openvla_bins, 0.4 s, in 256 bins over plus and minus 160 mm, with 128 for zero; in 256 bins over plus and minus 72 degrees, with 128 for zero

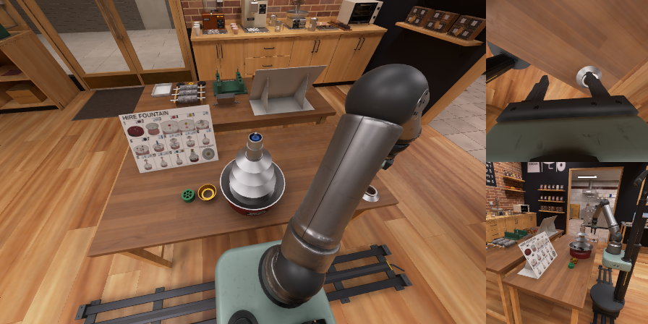R 494 48 674, -1 64 77, 68 -56 47, 74. Base. Camera 711, 0 -64 -77

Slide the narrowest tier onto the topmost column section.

192 154 159 128 128 128 179 128 128 128
